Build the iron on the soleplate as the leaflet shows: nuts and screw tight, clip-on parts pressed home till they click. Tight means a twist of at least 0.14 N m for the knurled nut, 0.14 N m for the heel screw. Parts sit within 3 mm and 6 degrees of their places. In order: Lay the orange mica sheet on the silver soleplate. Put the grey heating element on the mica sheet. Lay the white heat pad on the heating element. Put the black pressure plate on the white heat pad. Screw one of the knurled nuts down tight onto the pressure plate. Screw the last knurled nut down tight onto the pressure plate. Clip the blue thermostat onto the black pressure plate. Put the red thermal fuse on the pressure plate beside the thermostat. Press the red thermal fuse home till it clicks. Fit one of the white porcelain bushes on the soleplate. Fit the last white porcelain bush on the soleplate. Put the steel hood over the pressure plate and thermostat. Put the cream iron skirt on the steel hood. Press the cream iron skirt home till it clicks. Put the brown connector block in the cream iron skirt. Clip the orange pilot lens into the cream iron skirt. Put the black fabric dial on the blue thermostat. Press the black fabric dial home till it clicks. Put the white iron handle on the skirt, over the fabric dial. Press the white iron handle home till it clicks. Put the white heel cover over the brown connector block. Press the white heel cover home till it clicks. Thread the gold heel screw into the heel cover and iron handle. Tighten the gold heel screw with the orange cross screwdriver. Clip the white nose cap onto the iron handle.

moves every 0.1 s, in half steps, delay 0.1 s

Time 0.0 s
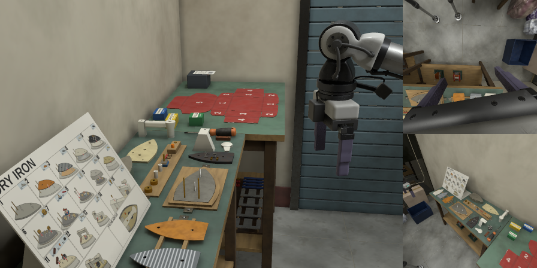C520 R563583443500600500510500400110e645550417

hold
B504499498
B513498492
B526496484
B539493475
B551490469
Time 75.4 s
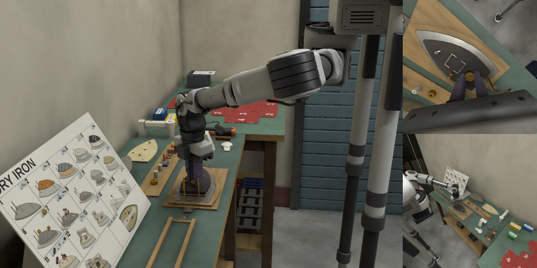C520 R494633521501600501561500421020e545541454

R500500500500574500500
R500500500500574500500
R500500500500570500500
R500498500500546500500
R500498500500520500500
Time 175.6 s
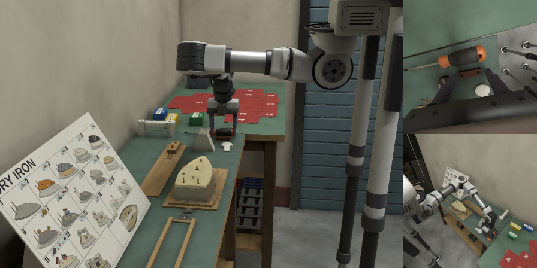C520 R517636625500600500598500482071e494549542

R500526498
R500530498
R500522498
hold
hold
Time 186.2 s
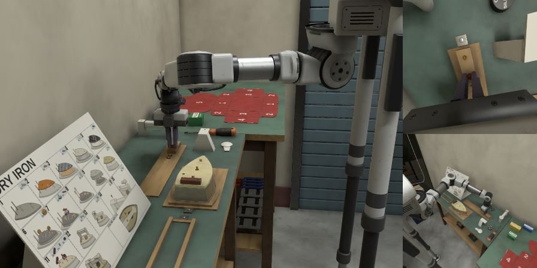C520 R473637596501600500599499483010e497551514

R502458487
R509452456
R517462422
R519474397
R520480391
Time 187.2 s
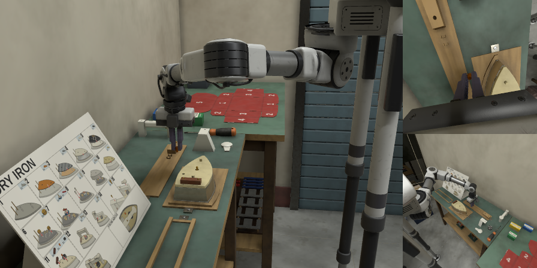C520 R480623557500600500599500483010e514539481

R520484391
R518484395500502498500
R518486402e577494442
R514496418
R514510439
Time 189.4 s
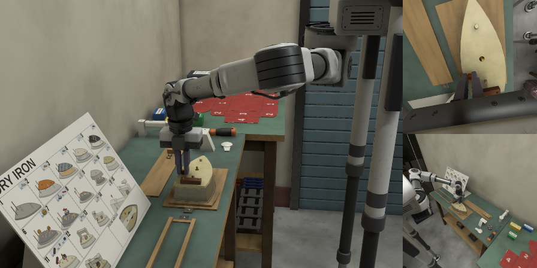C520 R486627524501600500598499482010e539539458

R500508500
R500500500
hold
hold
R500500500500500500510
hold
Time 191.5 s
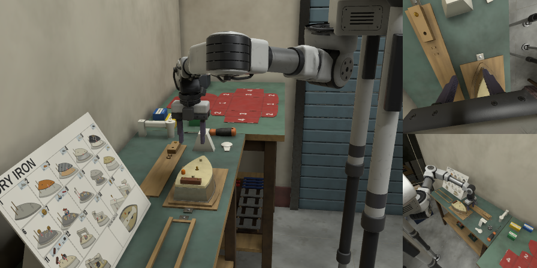C520 R491620566501600500598499482057e515535480

R516500617
R516500615
R516502615502500502500
R516506615
R517510613
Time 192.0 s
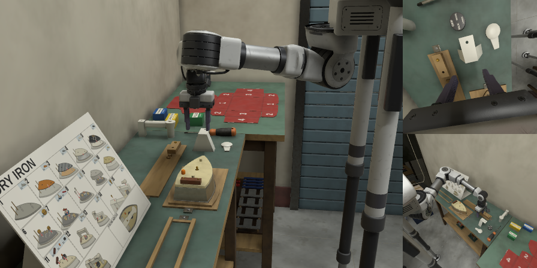C520 R496620596500600500598500482057e500537506

R516516603
R513522589
R508530572
R508538557
R505548540
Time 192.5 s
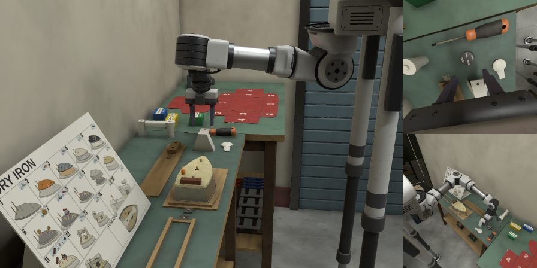C520 R499626619500600500598500482057e495542530

R505552528
R500544514
R501530504
R500514500
hold
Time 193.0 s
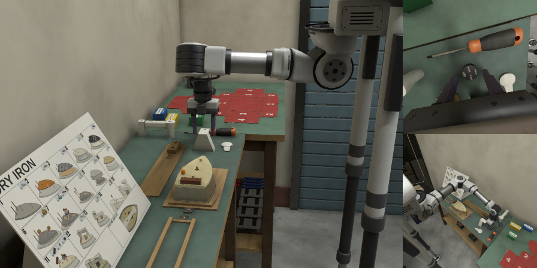C520 R499636624500600500598500482057e494549538

hold
R500500500
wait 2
R500514500
R500528500
R500530498
R498522498
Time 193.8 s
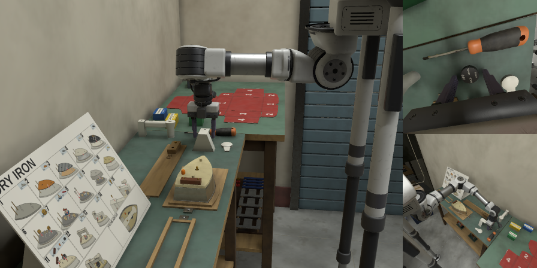C520 R500640624500600500598500482057e494551538

hold
R500504500
hold
R500500500500500498475
hold
R500500500
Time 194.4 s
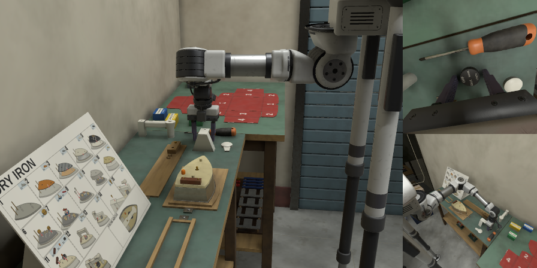C520 R499642624501600500598499482057e494553539

hold
hold
hold
hold
hold
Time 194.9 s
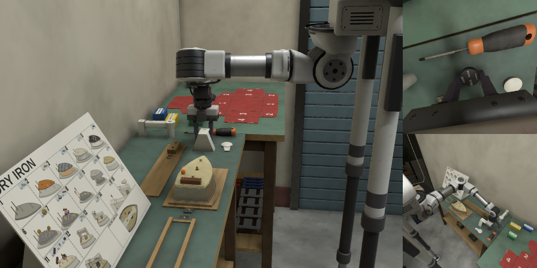C520 R499642624501600500598499482041e494553539

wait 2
R500478500
R500452500
R500422498
R500408490
R497410462
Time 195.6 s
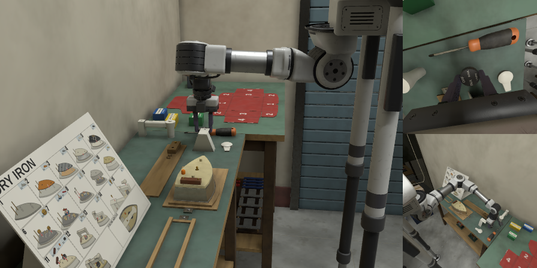C520 R499631623501600500598499482041e494548537

R496426432e509458423
R496450407e514468402
R496470395e519478399
R493486392
R495494389
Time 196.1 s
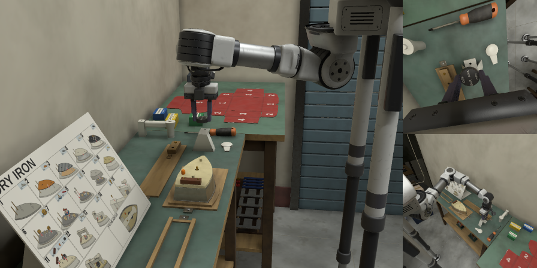C520 R498616603501600500598499482041e497538518

R495500389
R495502389
R495502389
R495502389
R495502389
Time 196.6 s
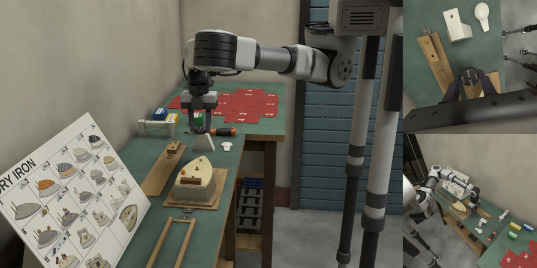C520 R497616575501600501598499482041e508535491

R495504387
R495504387
R495502389498500500500
R496502395
R495504401
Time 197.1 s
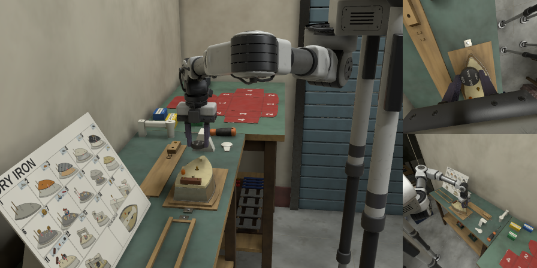C520 R496617547501600500598499482041e527534468

R496512419
R498520440
R498524466
R500524486
hold
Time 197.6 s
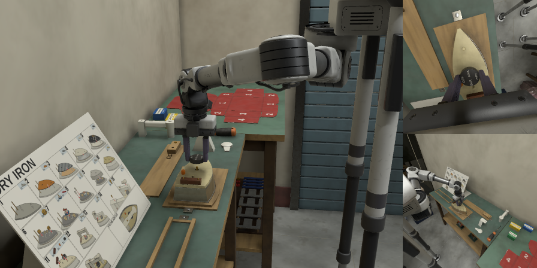C520 R495621531501600500598499482041e541535458

R500506502
hold
hold
hold
R500506500
R500512498500498500500
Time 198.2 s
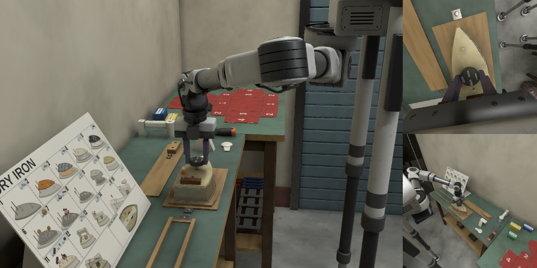C520 R495622531501600500598499482041e541535458

R500514498
R498512500
R500514500
R500514500
hold
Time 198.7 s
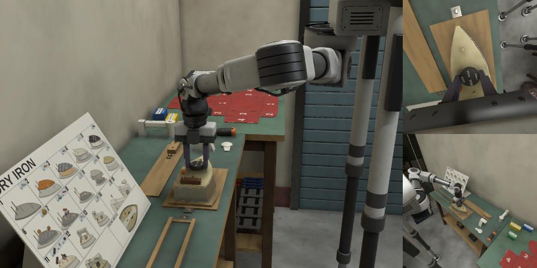C520 R495626531501600500599499483041e540537458

hold
R500500500
hold
R500500500500500500510
R500500500500500500509
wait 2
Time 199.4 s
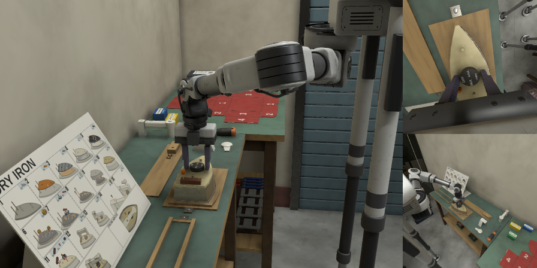C520 R495626531501600500599499483051e540538458

hold
R500490500
R500480502
R500476502
R500478502
hold
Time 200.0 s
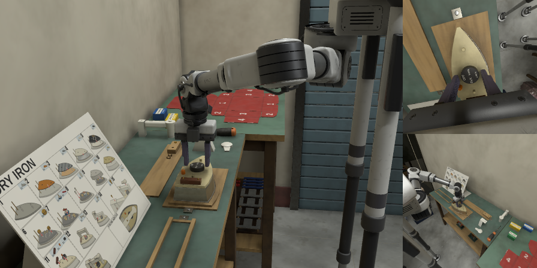C520 R495623531501600500599499483050e540536458

hold
R500500500
R500500500500500500468
hold
hold
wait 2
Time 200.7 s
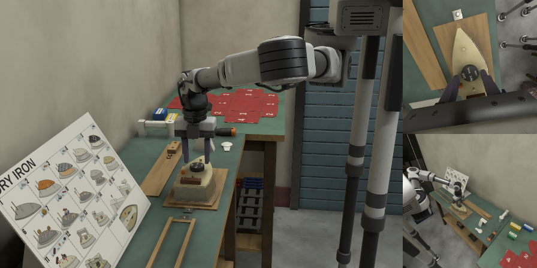C520 R495622531501600500599499483041e541535458

hold
hold
hold
R500504500
R500512500
R500518500
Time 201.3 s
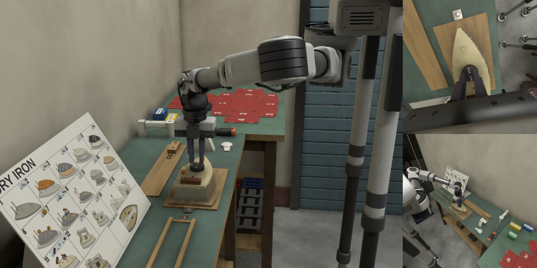C520 R495622531501600500599499483018e541535458

R500518500
R500516498
R500522498
R500528498
R500532498
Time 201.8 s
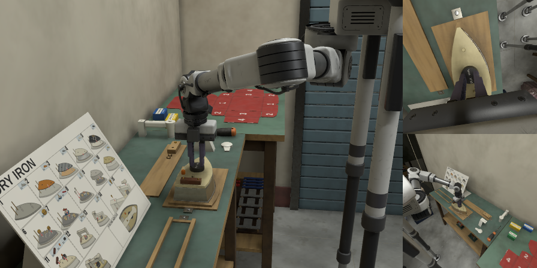C520 R495624531500600500598500483018e540536458

R500534500
hold
R500528500
R500518500
R500508500
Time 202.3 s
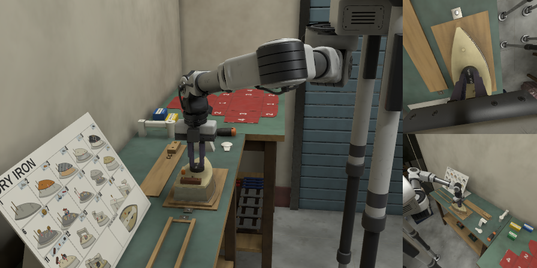C520 R495624531500600500598500483018e540537458

R500496500
R500492500
R500492500
hold
hold
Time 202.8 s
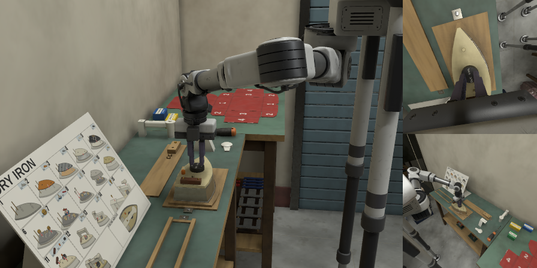C520 R495623531501600500599499483018e540536458

hold
R496482511500504500500
R491466528500510500521
R478470559500524500500
R466488587500538500500
R459498604500544500500
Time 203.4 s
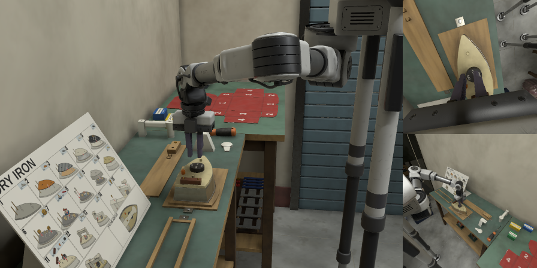C520 R493618537501600500597499475018e536534461

R458500609500546500500
R458500611502546500500
R458500611502546502500
R458500609500544502500
R458500609500544502500
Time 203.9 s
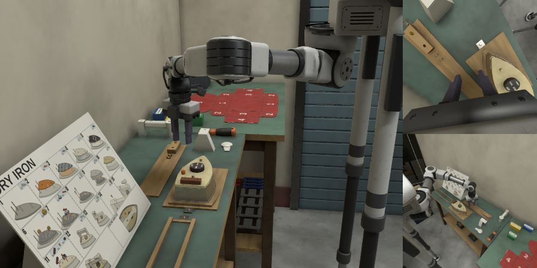C520 R483618564501600500579499439039e513538482

R458500609500546500500
R460500606500546500500
R460500606502544502500
R458498609502544502500
R458498609500546502500
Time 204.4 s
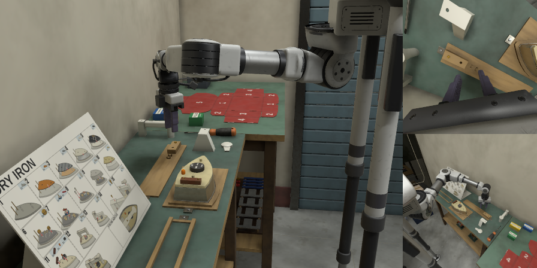C520 R472618592501600500549499413039e499542507

R458500609500546502500
R458500607500544502500
R458500607502544500500
R459500604502544500500
R462502598500542502500
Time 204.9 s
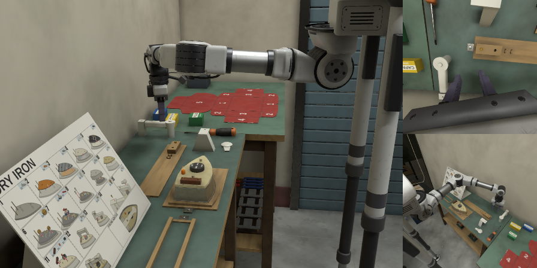C520 R461618620501600500511500401039e494547537

R469508580500534502500
R476516561502526502500
R483522533502514502500
R492524514
R496514503500500502500
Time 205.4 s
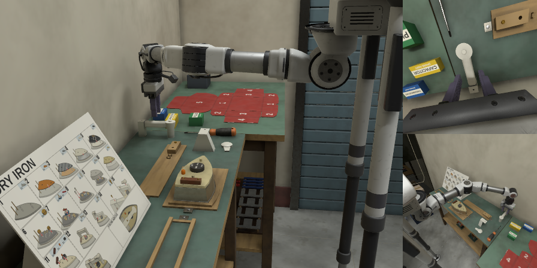C520 R454621638501600500483500401039e497553559

hold
hold
hold
hold
R500516498
R498532500
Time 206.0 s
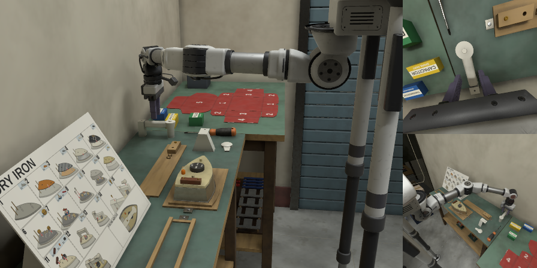C520 R454623638500600500483501401039e498554560

R498540500
R498538500498500500500
R500530500
R500522500
hold
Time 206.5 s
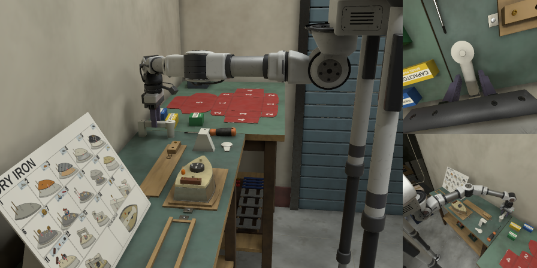C520 R454632639500600500483500401039e498558561

hold
R500500500
R500500500500500500475
hold
hold
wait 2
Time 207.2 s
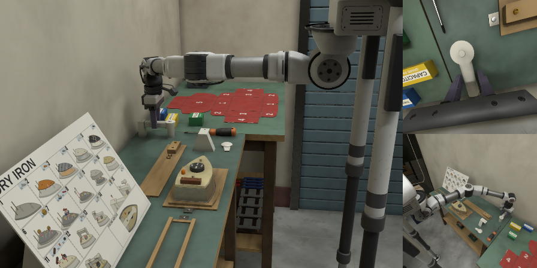C520 R454632638500600500483500401028e498559562

hold
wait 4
R499480496
R504456489
R512438465500492500500
R524438441500480500500
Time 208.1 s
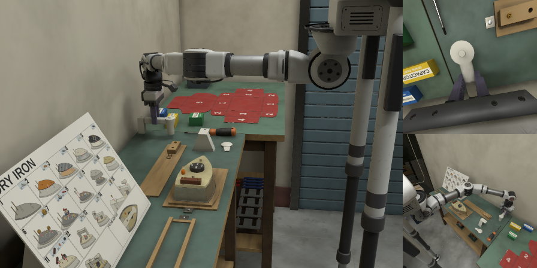C520 R454627637500600500483500401023e497556560

R532452415500464498500
R538468404500454498500
R539480398500452498500
R539484398500454498500
R541488396500456498500
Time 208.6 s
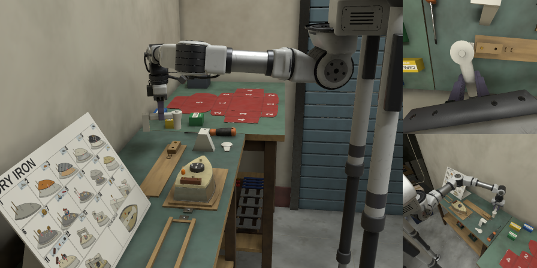C520 R463617615500600500517500401023e494547534

R541490398500456498500
R541490398500456498500
R541488398500456500500
R541488396500456500500
R541488396500456498500
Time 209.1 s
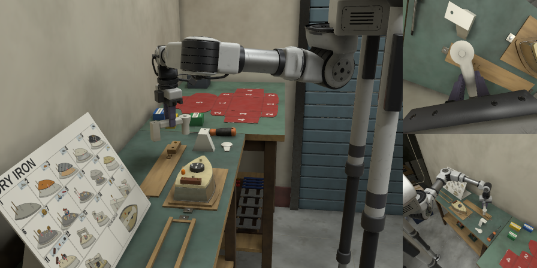C520 R473614588500600500553500415023e500541506

R541490396500456498500
R539490398500458498500
R539488398500458498500
R539488398500456498500
R541488398498456500500e579486415
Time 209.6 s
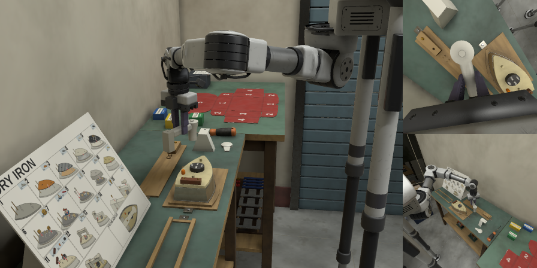C520 R483611562501600500581500441023e514535482

R541490398498458500500e584486423
R538490402500460498500
R535492409500462498500
R530502426500468500500
R523512443500476500500
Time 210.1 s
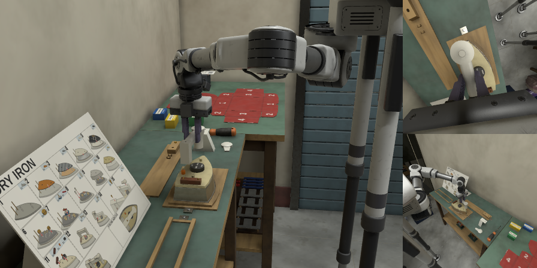C520 R493609537501600500597499474023e536531463

R513520467
R504522487498496498500
hold
hold
R500500500
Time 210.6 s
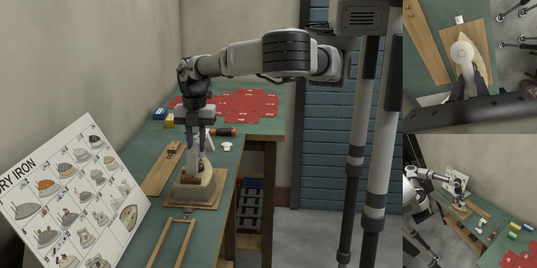C520 R495613532501600500598499482023e542531458

hold
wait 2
R500506500502500502500
R500512500
R500514500
R500510500
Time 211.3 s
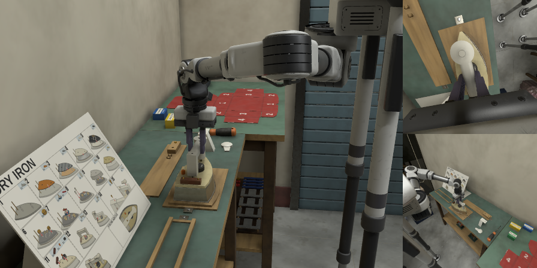C520 R495614532500600501598500482023e543532458

R500510500
R500510500
R500508500502500500500
hold
hold
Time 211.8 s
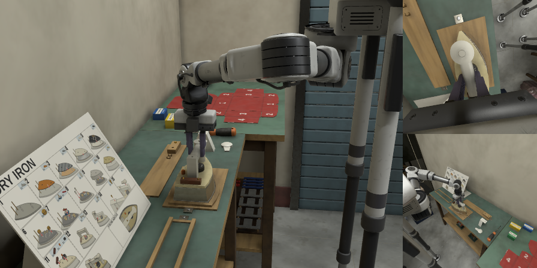C520 R495617532501600501598500482023e542534458

R500502500500500500510
R500502500500500500509
hold
hold
hold
hold
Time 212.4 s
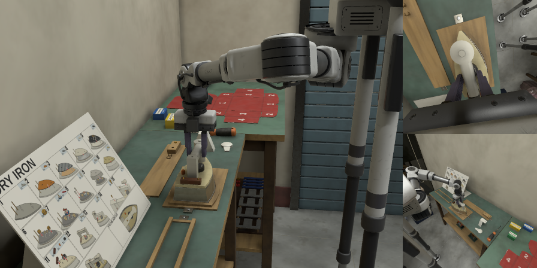C520 R495617532501600501598500482032e542534458

R500492500
R500478500
R500468500
R500464500
R500472500
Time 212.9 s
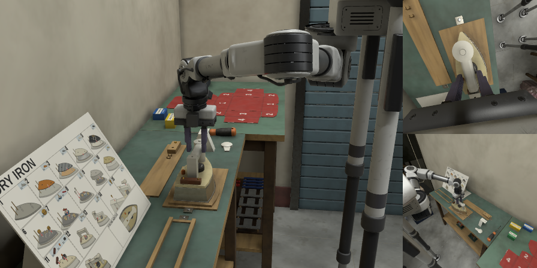C520 R495612532500600501598500482032e543532458

hold
hold
hold
R500500500500500500468
hold
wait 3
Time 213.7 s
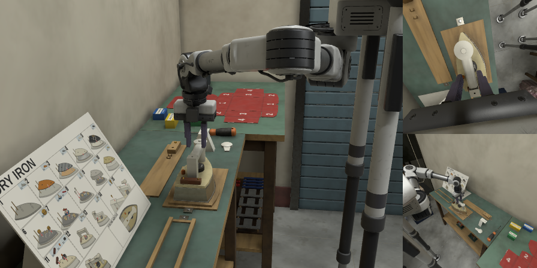C520 R495610532500600501598500482032e544530458

hold
hold
hold
R500504500
R500512500
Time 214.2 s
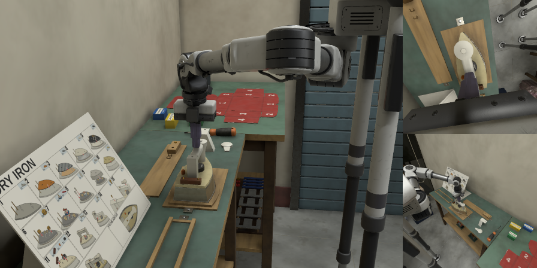C520 R495610532500600501598500482000e544530458

R500518500
R500518500
R500518500
R500524500
R500530500
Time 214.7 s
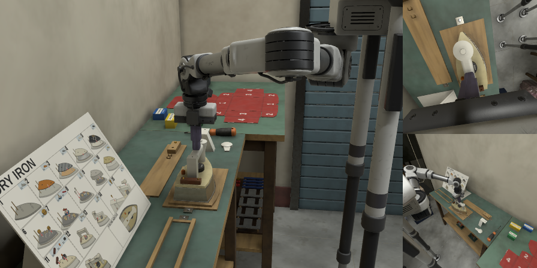C520 R495612532500600501598500482000e543531458

R500536500
R500536500
R500538500
R500532500
R500522500
